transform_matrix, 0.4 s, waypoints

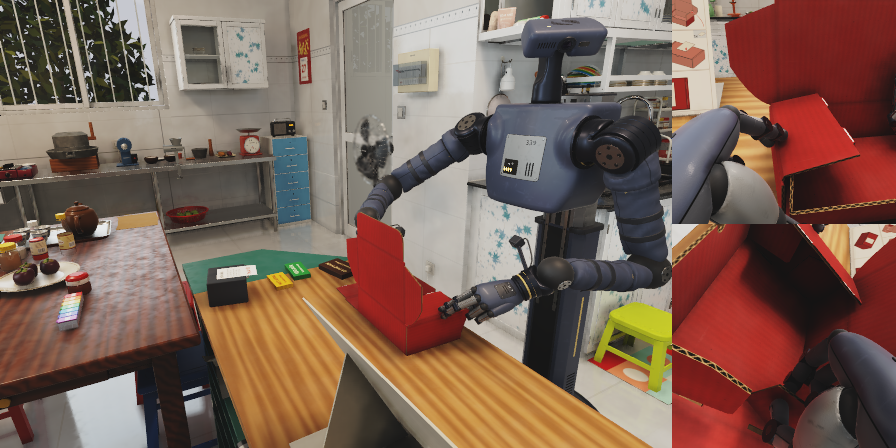R 516 -95 776, 18 -1 -98, 14 99 1, 0, tips 22 39 107, 19 52 109, 6 46 61, -10 43 56, -22 42 50. L 418 116 815, 31 -62 -72, -95 -14 -28, 91, tips 15 4 125, 24 -100 126, 6 -103 126, -10 -40 65, -21 -39 59. Base. Camera 1054 768 1299, -42 -86 -29, -89 45 -3
right matrix: -0.974 0.135 0.180 0.516 0.135 0.991 -0.012 -0.095 -0.180 0.013 -0.984 0.776; gripper: 0.000; thumb: 0.022 0.039 0.107; index: 0.019 0.052 0.109; middle: 0.006 0.046 0.061; ring: -0.010 0.043 0.056; little: -0.022 0.042 0.050
left matrix: -0.069 -0.949 0.307 0.418 -0.774 -0.143 -0.617 0.116 0.629 -0.280 -0.725 0.815; gripper: 0.091; thumb: 0.015 0.004 0.125; index: 0.024 -0.100 0.126; middle: 0.006 -0.103 0.126; ring: -0.010 -0.040 0.065; little: -0.021 -0.039 0.059
base: 0.000 0.000 0.000

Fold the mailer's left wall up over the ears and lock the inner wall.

right matrix: -0.977 0.137 0.163 0.515 0.137 0.991 -0.013 -0.095 -0.163 0.009 -0.987 0.767; thumb: 0.023 0.060 0.090; index: 0.024 0.033 0.094; middle: 0.006 0.045 0.063; little: -0.021 0.042 0.051
left matrix: -0.054 -0.939 0.340 0.430 -0.777 -0.175 -0.605 0.114 0.627 -0.296 -0.720 0.814; gripper: 0.030; thumb: 0.016 -0.040 0.123; index: 0.023 -0.078 0.128; middle: 0.006 -0.080 0.125; ring: -0.010 -0.040 0.061; little: -0.020 -0.039 0.055
